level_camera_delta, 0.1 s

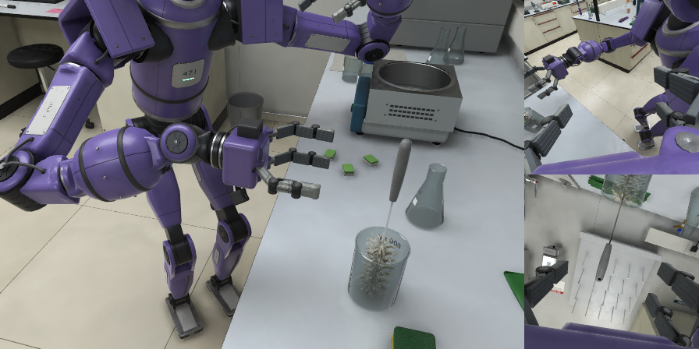R 105 399 575, 96 3 -26, 26 7 96, 128. L 116 252 987, -77 49 -42, -52 -10 85, 128. Camera 1501, 0 58 82, 100 0 0

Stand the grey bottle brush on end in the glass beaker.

R482503511501499502499 L500500500500500500500
